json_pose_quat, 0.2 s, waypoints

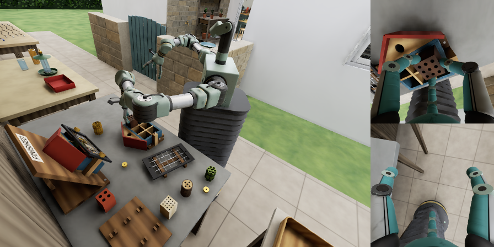R 492 -317 198, 46 -10 -88, -73 -60 -31, 142, tips 0 -82 147, 71 41 147, -71 41 147. L 494 211 118, -2 0 -100, 83 -56 -2, 46, tips 0 25 145, 31 -18 146, -29 -17 147. Base. Camera 179 963 738, -1 -78 -63, -99 -8 11
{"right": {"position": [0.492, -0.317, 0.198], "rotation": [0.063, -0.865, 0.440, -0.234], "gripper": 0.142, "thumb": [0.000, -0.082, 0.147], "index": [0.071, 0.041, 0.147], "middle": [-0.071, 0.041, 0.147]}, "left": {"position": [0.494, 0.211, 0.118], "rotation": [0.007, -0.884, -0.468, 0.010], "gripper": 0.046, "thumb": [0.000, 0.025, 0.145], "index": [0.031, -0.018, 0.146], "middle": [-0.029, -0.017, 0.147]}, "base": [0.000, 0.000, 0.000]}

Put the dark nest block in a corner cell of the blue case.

{"right": {"position": [0.492, -0.318, 0.198]}, "left": {"position": [0.494, 0.211, 0.093], "rotation": [0.007, -0.884, -0.468, 0.009], "gripper": 0.031, "thumb": [0.000, 0.016, 0.141], "index": [0.006, -0.009, 0.137], "middle": [-0.003, -0.010, 0.137]}}
